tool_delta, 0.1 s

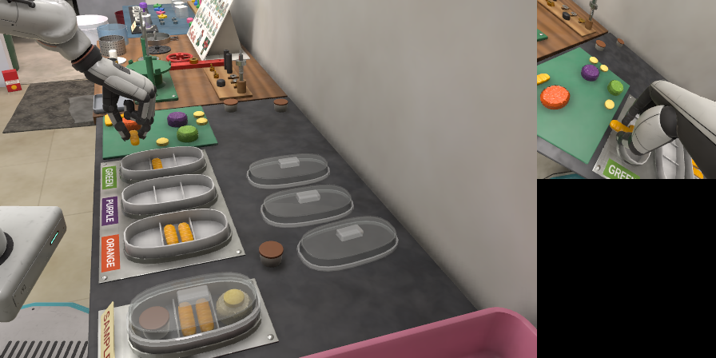R -318 489 976, -6 100 -1, 94 6 32, 5, tips 21 49 176, 22 86 178, 9 63 92, -14 60 82, -31 59 74. Base. Camera 563, 1 54 84, 100 -1 0

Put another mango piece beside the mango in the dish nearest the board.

R461537500501500502495t501507498i501494498m500500500r500500500l501500500 B500500500
